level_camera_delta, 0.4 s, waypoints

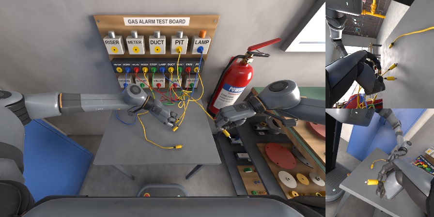R 250 410 233, -16 98 -8, -99 -16 1, 0, tips 17 38 107, 24 52 109, 6 44 70, -13 41 63. L 44 448 313, 58 73 35, -61 11 79, 9, tips 17 -28 108, 26 -64 109, 6 -44 75, -13 -40 67. Base. Head 0 50. Camera 1281, 0 76 65, 100 0 0

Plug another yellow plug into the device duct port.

R500500500500500500501t501503499i500497498m500500500r500500500 L553536525502501498499t500499500i500501500m500500499r500500499 B500500500
